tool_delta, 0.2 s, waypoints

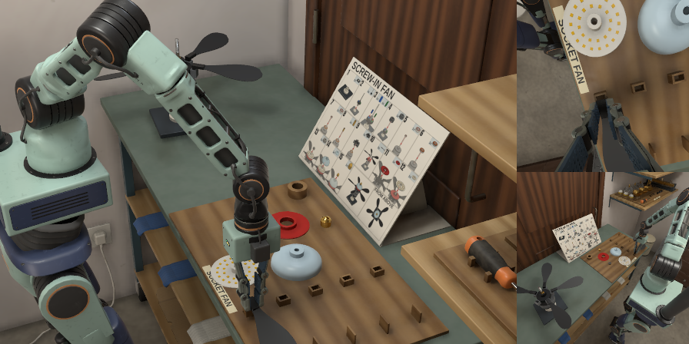R -20 1062 1180, 0 100 0, 92 0 40, 15. Base. Camera 1122, 0 54 84, 100 1 0

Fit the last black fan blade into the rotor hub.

R501501475500500500485 B500500500
